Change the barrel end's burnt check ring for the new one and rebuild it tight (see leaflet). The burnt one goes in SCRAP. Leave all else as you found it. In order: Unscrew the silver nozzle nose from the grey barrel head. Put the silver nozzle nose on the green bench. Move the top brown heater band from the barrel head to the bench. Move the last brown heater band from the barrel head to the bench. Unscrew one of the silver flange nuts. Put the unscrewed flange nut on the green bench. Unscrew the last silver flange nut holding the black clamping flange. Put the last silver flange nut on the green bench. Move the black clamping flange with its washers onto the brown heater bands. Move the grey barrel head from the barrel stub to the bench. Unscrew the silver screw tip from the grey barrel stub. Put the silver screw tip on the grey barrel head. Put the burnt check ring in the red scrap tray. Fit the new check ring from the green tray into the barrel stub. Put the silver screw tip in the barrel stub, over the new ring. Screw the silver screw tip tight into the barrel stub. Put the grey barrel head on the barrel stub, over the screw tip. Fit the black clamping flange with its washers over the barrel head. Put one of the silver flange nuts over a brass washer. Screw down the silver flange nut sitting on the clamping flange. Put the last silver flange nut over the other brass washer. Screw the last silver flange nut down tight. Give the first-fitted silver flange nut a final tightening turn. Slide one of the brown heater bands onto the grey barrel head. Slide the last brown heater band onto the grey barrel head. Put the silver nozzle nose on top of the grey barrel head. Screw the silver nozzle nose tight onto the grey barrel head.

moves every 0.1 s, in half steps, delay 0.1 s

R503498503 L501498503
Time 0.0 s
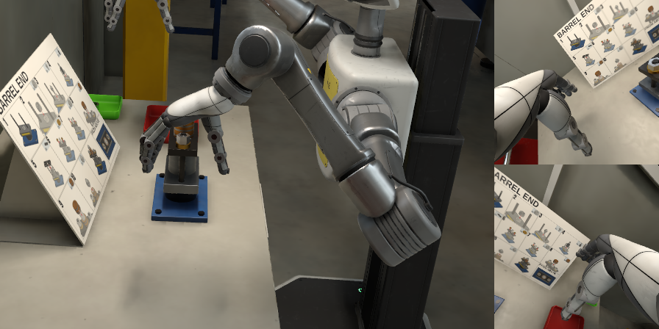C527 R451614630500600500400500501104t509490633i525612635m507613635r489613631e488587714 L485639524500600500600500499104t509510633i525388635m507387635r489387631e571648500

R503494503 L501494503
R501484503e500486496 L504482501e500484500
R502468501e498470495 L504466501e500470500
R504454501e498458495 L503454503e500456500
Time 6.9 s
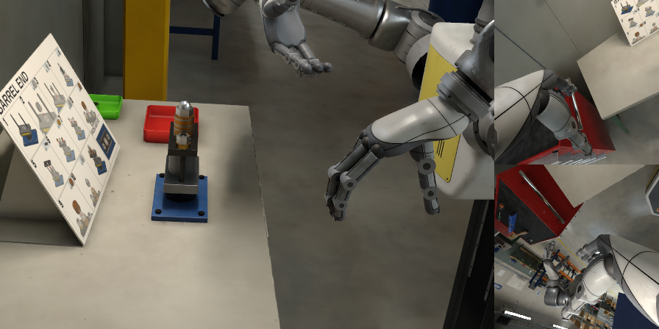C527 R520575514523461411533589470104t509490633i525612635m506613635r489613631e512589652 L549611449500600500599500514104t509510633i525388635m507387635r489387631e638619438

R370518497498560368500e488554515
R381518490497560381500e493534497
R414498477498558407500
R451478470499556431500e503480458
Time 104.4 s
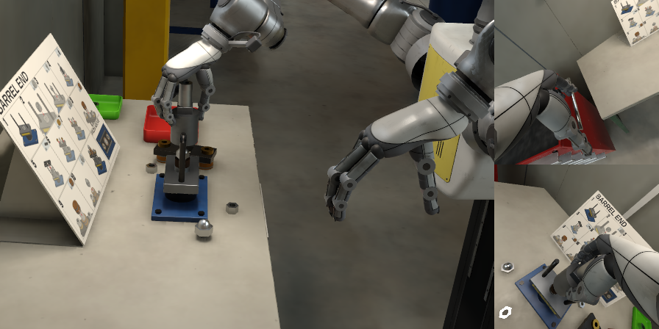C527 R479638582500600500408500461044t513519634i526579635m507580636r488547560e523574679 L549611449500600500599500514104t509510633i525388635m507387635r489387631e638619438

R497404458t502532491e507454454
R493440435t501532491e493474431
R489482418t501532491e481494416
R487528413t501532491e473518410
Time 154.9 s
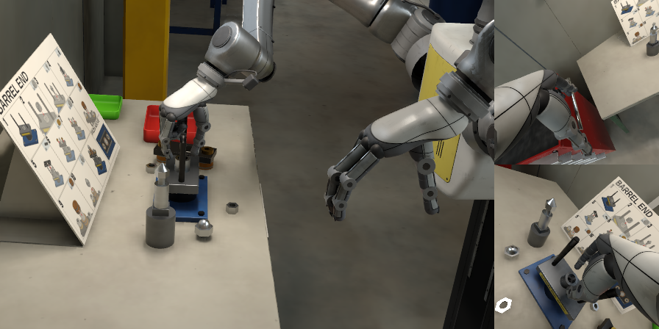C527 R479659582500600500412500452021t514525634i516577636m507547580r489544571e522571675 L549611449500600500599500514104t509510633i525388635m507387635r489387631e638619438

R495404453500494500500t500502500i500497500e521440457
R491422430500494500500t500506499i500493499m500500499r500500499e511454433
R488442409500494500500t500501500i500498500m500501500r500499500e499474414
R487466396t500499500i500502500m500500501r500500501e489492401
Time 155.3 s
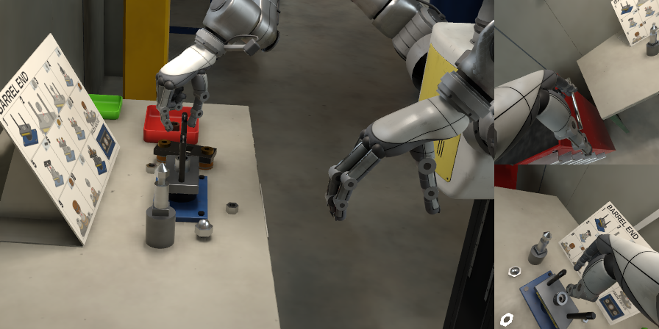C527 R477641570500600500414500449013t515529634i517571635m507547579r489544571e525561663 L550611449500600500599500514104t509510633i525388635m507387635r489387631e638619438

R486486392499496502500r500500501e485508395
R486502402499494502500e484520404
R488514420e486528420
R493516446e490524443
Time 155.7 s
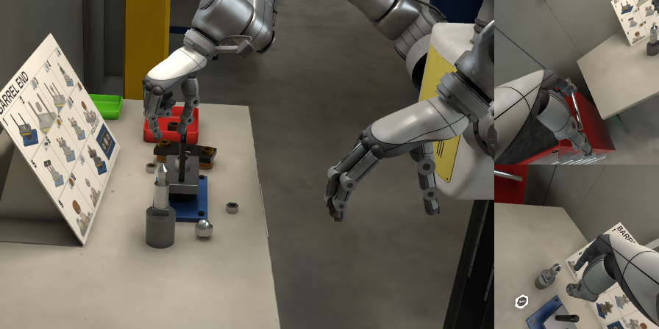C527 R474639548501600501416501446017t515527634i517575635m507547581r489543572e523564643 L549611449500600500599500514104t509510633i525388635m507387635r489387631e638619438

R498512473499498504500
R498506493
hold
R501500503
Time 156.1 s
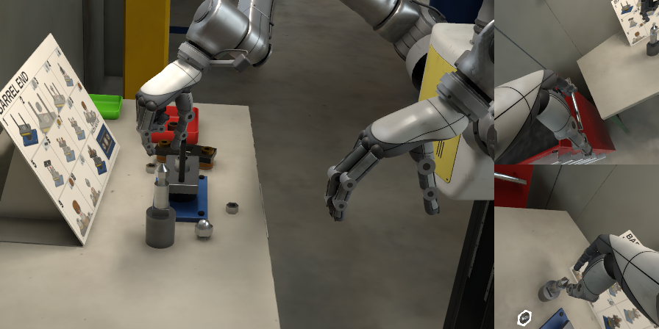C527 R473641542500600501417500445018t515527634i517575635m507547581r489543572e522566639 L549611449500600500599500514104t509510633i525388635m507387635r489387631e638619438

hold
hold
R501512503500502500500
R500528504
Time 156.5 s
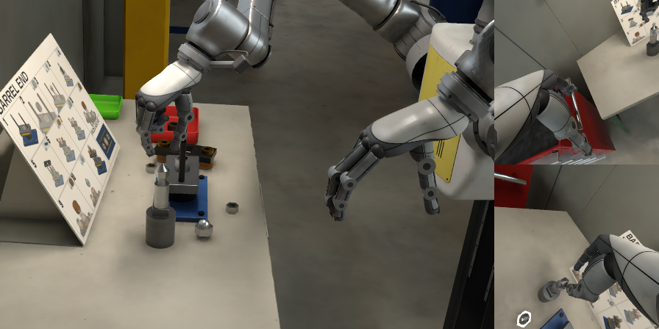C527 R473641542499600500417500445018t515527634i517575635m507547581r489543572e522566639 L549611449500600500599500514104t509510633i525388635m507387635r489387631e638619438

R501546503
R501552503
R501538503
R503518503t500502500i499498500
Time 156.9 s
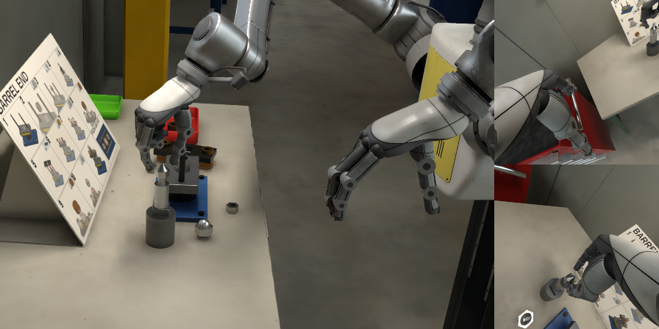C527 R473651543500600501416500445018t515527634i517575635m507547581r489543572e519572638 L549611449500600500599500514104t509510633i525388635m507387635r489387631e638619438

R503506503t501505500i500495500
R503506503
Rt501504500i500495500
Rt500503500i500495500
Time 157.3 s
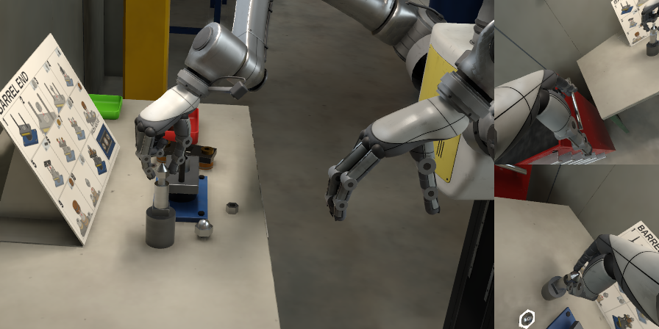C527 R473653543500600500416500445011t515531634i517571636m507547581r489543572e518573638 L549611449500600500599500514104t509510633i525388635m507387635r489387631e638619438

Rt500503500i500495500
Rt500498500i501494500
Rt500505499i501494498m500500499r500500499
Rt501512497i502488496m500500497r500500497
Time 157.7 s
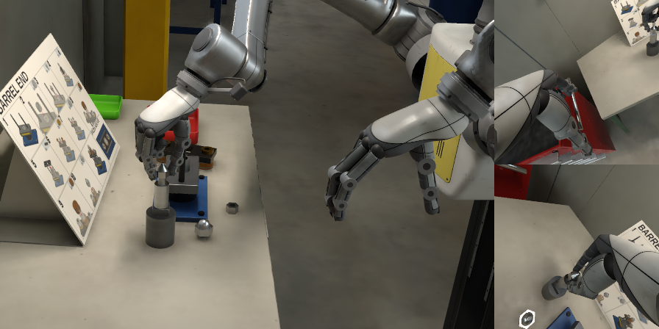C527 R473653543500600500416500445010t515531634i517567636m507547581r489543572e518573639 L549611449500600500599500514104t509510633i525388635m507387635r489387631e638619438

Rt502520494i502485494m500500496
Rt502519494r500500497
Rt502519495i502484495m500500497r500500497
Rt502517495m500500497r500500497
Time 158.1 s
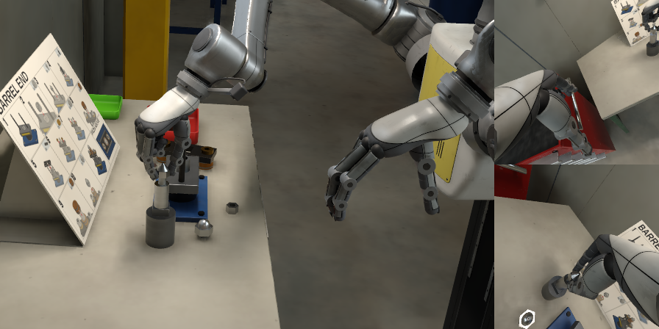C527 R473653543500600500416500445007t516533634i517566635m507547577r489543568e518573639 L549611449500600500599500514104t509510633i525388635m507387635r489387631e638619438

R502492501t502517495m500500497r500500497e503494493
R502472501t502517495i503483494m500500497r500500497e508484495
R502450505t502517495m500500497r500501497e514474503
R506434524498490499500t502517495m500500497r500501497e514468529
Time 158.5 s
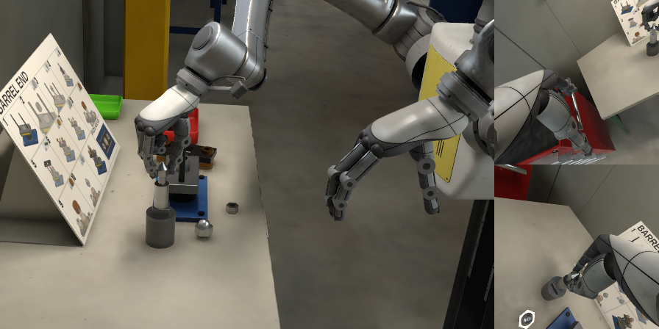C527 R473650542500600500416500445007t516533634i517566636m507547573r489544564e520569639 L549611449500600500599500514104t509510633i525388635m507387635r489387631e638619438

R510432547500478500500t502517495m500500497e514466557
R514436574500470500500t502517495m500500497r500501498e514472585
R516448592500466500500t502517495m500501497e515480600
R517466605501464498500t502517495r500501499e516494609
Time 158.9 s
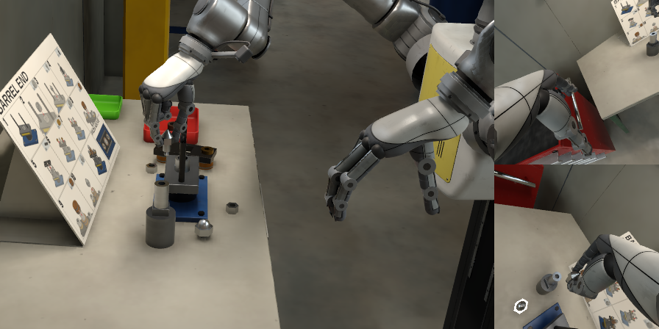C527 R475637553499600500426499432007t516533634i517566636m507547570r489545561e523563656 L549611449500600500599500514104t509510633i525388635m507387635r489387631e638619438

R518488608501464498500t502517495r499502499e514508608
R518520602501466498500t502517495m500501499e508526600
R516548590501466498500t502517495e502540584
R512574569501466498500t502517495e492552559
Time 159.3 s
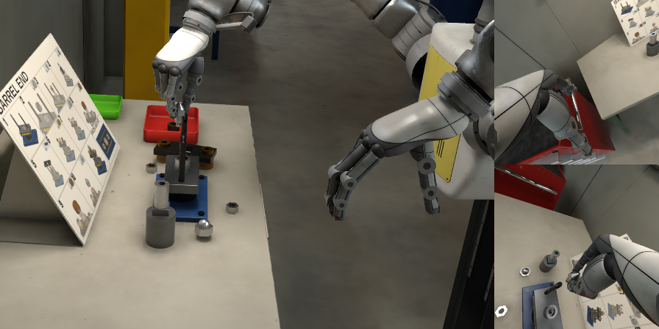C527 R478637575499600500446499416008t516533634i517566636m507549568r489547560e526567678 L549610449500600500599500514104t509510633i525388635m507387635r489387631e638619438

R509586544501468498500t502517495e483556534
R504578523501474498500t502517495e478552513
R503562510501480498500t502517495e480542501
R502544505500488500500t502517495e484532496
